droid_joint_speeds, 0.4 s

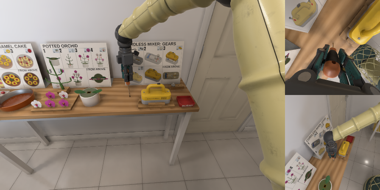R joints 139 -10 38 78 -19 -64 102, 755 201 155, 0 1 -100, -84 -54 -1, 30. Torso joints 502. Camera 135 13 514, 78 12 -61, 16 -99 0

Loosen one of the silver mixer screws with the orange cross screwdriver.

[0.04, 0.03, 0.03, -0.02, 0.00, -0.06, 0.04, 0.81, 0.000]
